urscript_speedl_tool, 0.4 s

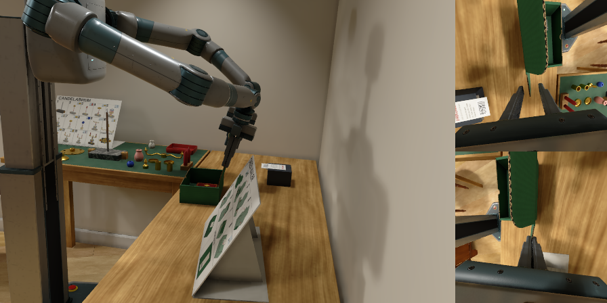R 17 420 1388, -26 97 2, 94 26 -20, 2. L 42 422 1698, -26 97 2, -96 -26 3, 40. Base. Camera 610, 1 26 97, 100 -6 0

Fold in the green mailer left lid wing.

speedl(in_tool([0.000, 0.000, 0.000, 0.00, 0.00, 0.00]), a=5) # right
rq_move(255) # right
speedl(in_tool([0.001, 0.002, -0.002, 0.00, 0.00, 0.00]), a=5) # left
rq_move(255) # left
set_base([0.000, 0.000, 0.000])
